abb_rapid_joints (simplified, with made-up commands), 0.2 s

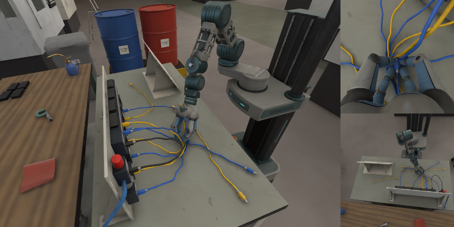R joints 63 -93 36 120 -12 -13 117, 524 152 34, 42 47 -78, 16 -88 -44, 24, tips 0 -21 157, 22 0 158, 0 22 158, -22 0 158. Torso joints 582. Base. Camera 693 653 632, -18 -74 -65, -96 28 -6
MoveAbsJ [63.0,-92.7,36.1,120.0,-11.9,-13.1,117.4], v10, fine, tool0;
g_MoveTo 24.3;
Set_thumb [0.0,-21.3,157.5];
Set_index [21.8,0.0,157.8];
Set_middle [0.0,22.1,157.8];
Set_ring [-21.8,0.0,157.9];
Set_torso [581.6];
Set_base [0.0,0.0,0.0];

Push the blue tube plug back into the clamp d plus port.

MoveAbsJ [63.0,-92.6,36.5,120.0,-11.9,-13.4,117.4], v10, fine, tool0;
g_MoveTo 17.3;
Set_thumb [0.0,-16.5,157.5];
Set_index [15.9,0.0,157.8];
Set_middle [0.0,20.2,157.8];
Set_ring [-20.5,0.0,157.4];
